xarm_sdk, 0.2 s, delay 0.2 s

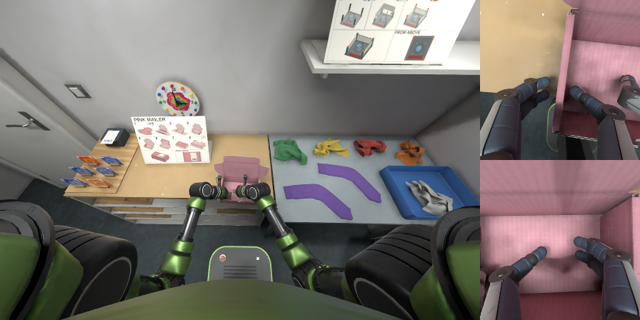R 460 -23 821, 39 -7 -92, -1 -100 7, 41, tips 0 -29 144, 12 29 147, -12 30 145. L 440 114 835, 35 6 -94, -3 -100 -8, 30, tips 0 24 146, 12 -23 147, -12 -24 146. Base. Camera 100 1 1687, 55 1 -83, 1 -100 0
right.set_servo_cartesian([460.2, -23.4, 821.4, 175.8, -23.0, 0.9])
right.set_gripper_position(279)
right.move_thumb(0.0, -28.8, 144.4)
right.move_index(11.5, 29.1, 146.7)
right.move_middle(-11.5, 30.2, 145.4)
left.set_servo_cartesian([439.6, 114.1, 834.7, -175.2, -20.0, -3.5])
left.set_gripper_position(204)
left.move_thumb(0.0, 24.0, 145.6)
left.move_index(11.5, -23.2, 146.7)
left.move_middle(-11.5, -23.6, 146.4)
base.move(0.0, 0.0, 0.0)

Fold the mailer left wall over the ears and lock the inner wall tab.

right.set_servo_cartesian([457.2, -25.5, 809.9, 175.5, -22.2, 0.9])
right.set_gripper_position(278)
right.move_thumb(0.0, -29.9, 145.4)
right.move_index(11.5, 28.8, 146.8)
right.move_middle(-11.5, 28.6, 146.4)
left.set_servo_cartesian([458.0, 126.7, 883.6, -178.9, -19.8, -4.4])
left.set_gripper_position(142)
left.move_thumb(0.0, 17.6, 143.4)
left.move_index(11.5, -17.4, 145.1)
left.move_middle(-11.5, -19.4, 145.7)
